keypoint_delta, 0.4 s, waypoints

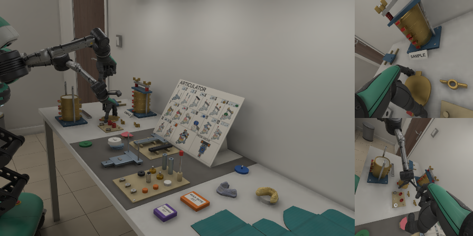R -315 250 1230, -1 100 1, -2 -1 100, 26, tips 17 18 107, 16 76 107, 6 44 74, -10 40 66, -22 39 59. L -344 500 1482, -2 100 1, -22 1 -98, 96, tips 15 12 123, 24 -105 125, 6 -106 124, -10 -40 66, -21 -39 60. Base. Camera 513, 2 31 95, 100 -6 0

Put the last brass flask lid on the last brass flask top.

R501500500499501496499501505t500501500i500500500m500500500l500500499 L500503500501499504499501495t500496501i500506501m500506501r500500499l500500500
